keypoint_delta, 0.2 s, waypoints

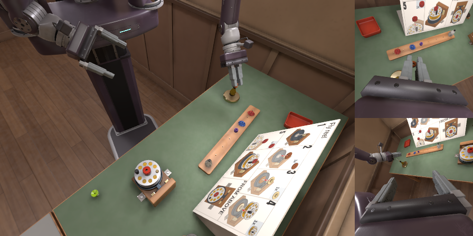R -186 345 476, 84 54 -2, -30 43 -85, 94. L 248 519 561, 21 72 -66, -95 0 -30, 14. Base. Camera 676, 0 81 59, 100 -1 0

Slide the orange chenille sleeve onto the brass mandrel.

R500500500500500500500500500 L517491544506502503497502501 B500500500
